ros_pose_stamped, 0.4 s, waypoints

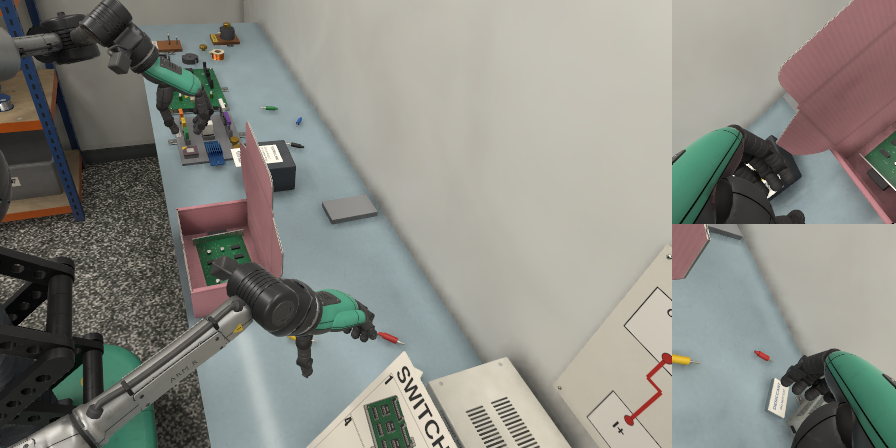R 541 -365 147, 12 -17 -98, 89 46 3, 79, tips 15 0 124, 21 94 126, 4 94 125, -12 94 122, -28 95 107. L 420 131 238, 0 0 -100, -99 10 0, 26, tips 15 -27 124, 21 -67 125, 4 -68 125, -12 -67 121, -27 -70 109. Base. Camera 348 -709 742, 34 66 -67, 92 -37 11
right_pose: {position: {x: 0.5413, y: -0.3651, z: 0.1474}, orientation: {x: 0.519, y: 0.848, z: -0.041, w: 0.093}}
right_gripper: {position: 0.0790}
right_thumb: {thumb_x: 0.0150, thumb_y: -0.0003, thumb_z: 0.1244}
right_index: {index_x: 0.0210, index_y: 0.0938, index_z: 0.1257}
right_middle: {middle_x: 0.0040, middle_y: 0.0937, middle_z: 0.1253}
right_ring: {ring_x: -0.0125, ring_y: 0.0942, ring_z: 0.1216}
right_little: {little_x: -0.0281, little_y: 0.0955, little_z: 0.1068}
left_pose: {position: {x: 0.4204, y: 0.1311, z: 0.2378}, orientation: {x: 0.670, y: -0.743, z: -0.003, w: 0.000}}
left_gripper: {position: 0.0256}
left_thumb: {thumb_x: 0.0145, thumb_y: -0.0268, thumb_z: 0.1242}
left_index: {index_x: 0.0210, index_y: -0.0671, index_z: 0.1249}
left_middle: {middle_x: 0.0041, middle_y: -0.0677, middle_z: 0.1249}
left_ring: {ring_x: -0.0121, ring_y: -0.0675, ring_z: 0.1214}
left_little: {little_x: -0.0272, little_y: -0.0697, little_z: 0.1092}
base: {forward: 0.0000, left: 0.0000, turn_left: 0.000}

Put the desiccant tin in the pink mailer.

right_pose: {position: {x: 0.5996, y: -0.3156, z: 0.1509}, orientation: {x: 0.490, y: 0.858, z: -0.079, w: 0.134}}
right_gripper: {position: 0.0794}
right_thumb: {thumb_x: 0.0150, thumb_y: -0.0009, thumb_z: 0.1244}
right_index: {index_x: 0.0210, index_y: 0.0940, index_z: 0.1256}
right_middle: {middle_x: 0.0040, middle_y: 0.0938, middle_z: 0.1253}
right_ring: {ring_x: -0.0126, ring_y: 0.0947, ring_z: 0.1216}
right_little: {little_x: -0.0281, little_y: 0.0953, little_z: 0.1062}
left_pose: {position: {x: 0.4207, y: 0.1314, z: 0.2380}, orientation: {x: 0.670, y: -0.743, z: -0.003, w: 0.000}}
left_gripper: {position: 0.0253}
left_thumb: {thumb_x: 0.0146, thumb_y: -0.0267, thumb_z: 0.1242}
left_middle: {middle_x: 0.0042, middle_y: -0.0677, middle_z: 0.1249}
left_ring: {ring_x: -0.0120, ring_y: -0.0667, ring_z: 0.1213}
left_little: {little_x: -0.0271, little_y: -0.0699, little_z: 0.1093}
